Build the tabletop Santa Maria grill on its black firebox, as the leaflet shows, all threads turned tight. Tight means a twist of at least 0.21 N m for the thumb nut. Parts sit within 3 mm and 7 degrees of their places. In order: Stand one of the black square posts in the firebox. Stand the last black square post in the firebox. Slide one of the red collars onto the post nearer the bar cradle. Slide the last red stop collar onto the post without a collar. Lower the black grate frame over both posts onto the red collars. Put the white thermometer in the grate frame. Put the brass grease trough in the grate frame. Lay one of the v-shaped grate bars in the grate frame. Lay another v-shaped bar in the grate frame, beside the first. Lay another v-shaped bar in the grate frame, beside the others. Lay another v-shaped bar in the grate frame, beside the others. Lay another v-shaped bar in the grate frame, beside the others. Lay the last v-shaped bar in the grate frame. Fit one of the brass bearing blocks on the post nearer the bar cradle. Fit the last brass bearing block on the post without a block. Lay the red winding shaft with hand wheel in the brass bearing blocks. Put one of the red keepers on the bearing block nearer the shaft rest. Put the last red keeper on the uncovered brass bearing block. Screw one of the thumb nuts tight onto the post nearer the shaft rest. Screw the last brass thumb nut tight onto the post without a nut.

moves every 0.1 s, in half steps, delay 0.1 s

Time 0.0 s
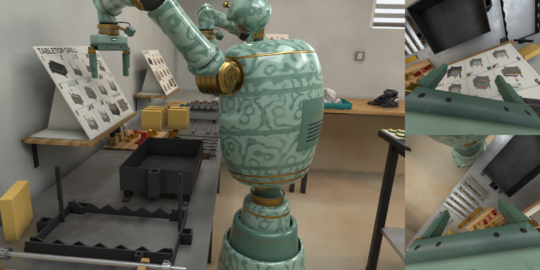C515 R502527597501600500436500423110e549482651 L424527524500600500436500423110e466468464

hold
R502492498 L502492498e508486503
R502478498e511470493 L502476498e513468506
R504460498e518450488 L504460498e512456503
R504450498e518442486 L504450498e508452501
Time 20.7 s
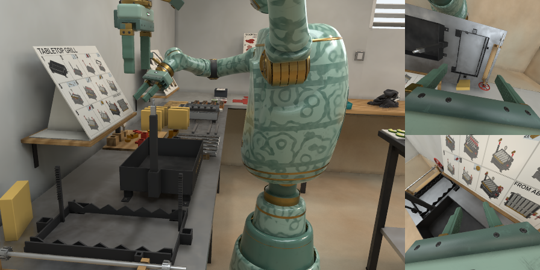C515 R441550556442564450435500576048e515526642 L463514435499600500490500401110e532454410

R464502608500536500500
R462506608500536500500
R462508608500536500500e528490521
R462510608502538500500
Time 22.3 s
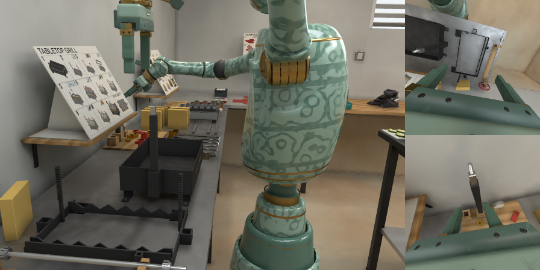C515 R409561640424564507509500600048e522527647 L463514435499600500490500401110e532454410

hold
hold
hold
R484512504
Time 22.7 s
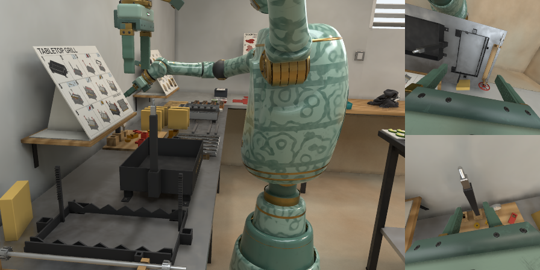C515 R408561642424564507509500600048e522527647 L463514435499600500490500401110e532454410

R469524507
R458530506500500502500
R458530506
R462530506
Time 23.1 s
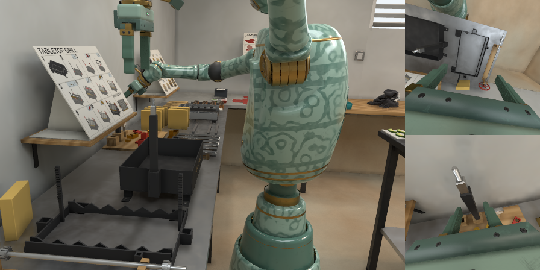C515 R401567644423564507509500600048e515530641 L463514435500600500490500401110e532454410

R464528503
R468524503
R472520503
R484510502
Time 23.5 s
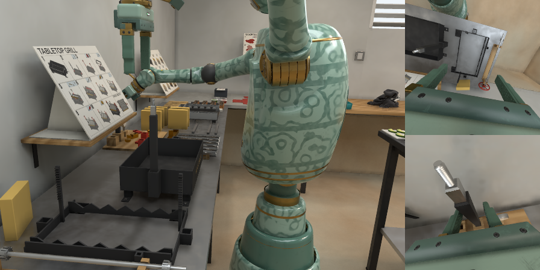C515 R394573644423563507509500600048e507531633 L463514435499600500490500401110e532454410

hold
hold
R502500500500500500460
R500500500500500500460
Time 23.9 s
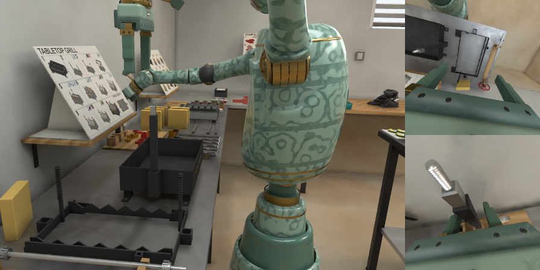C515 R393573644423563507509500600043e506531632 L463514435499600500490500401110e532454410

R500500500500500500460
R502498500500500500480
hold
hold
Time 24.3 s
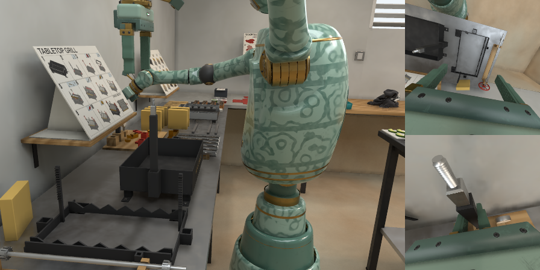C515 R393574644423563507509501600020e506531632 L463514435500600500490500401110e532454410

R500498502
hold
hold
hold
hold
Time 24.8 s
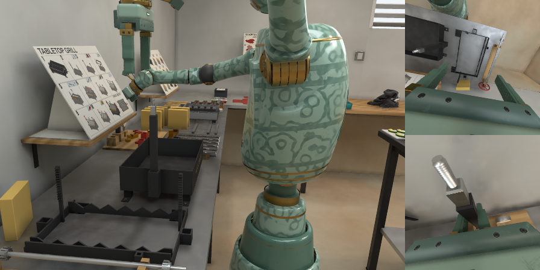C515 R393574644423564506509501600020e506531632 L463514435500600500490500401110e532454410

R500474502
R502448500
R506430497502498502500
R513428491502494502500
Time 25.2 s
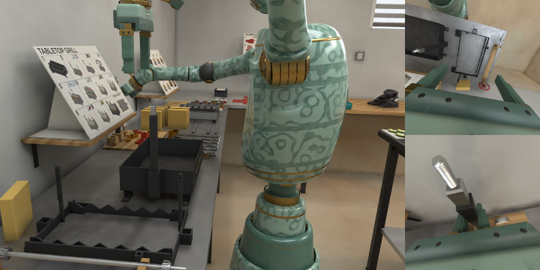C515 R393565644423563507509500600020e507528634 L463514435500600500490500401110e532454410

R532440473500482500500
R552456455500470500500e551482551
R563470446500462500500
R567472441500460500500
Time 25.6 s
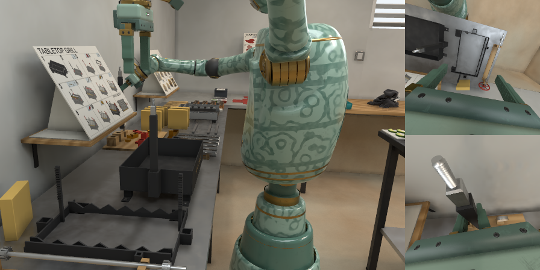C515 R402556636423563493491500600020e516524644 L463514435500600500490500401110e532454410

R567470439498462500500
R565470440498462500500
R565472442500462500500
R565470442500462500500
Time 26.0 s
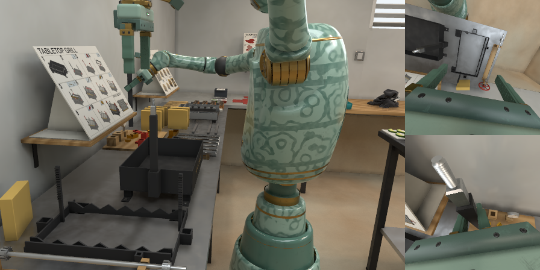C515 R416550624428564473465500594020e526522651 L463514435500600500490500401110e532454410

R565470440500460500500
R565470440500460500500
R564470438500462500500
R560470436500462500500
